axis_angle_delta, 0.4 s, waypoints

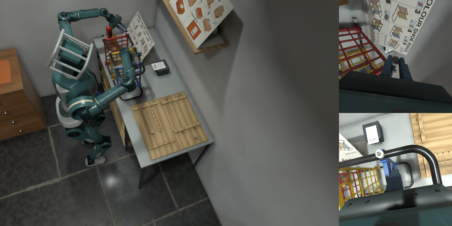R 473 163 310, 42 4 -91, 10 -100 0, 0. L 477 548 334, 71 -29 -65, 69 6 72, 20. Base. Camera 107 -1060 1854, 27 43 -86, 94 -32 14

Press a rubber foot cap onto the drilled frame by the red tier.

right position: 0.0 0.1 0.0; gripper: 0.0
left position: 0.5 -0.2 -0.4; rotation: -0.70 -0.05 -0.71 10.5; gripper: 1.1
base: 0.0 0.0 0.0
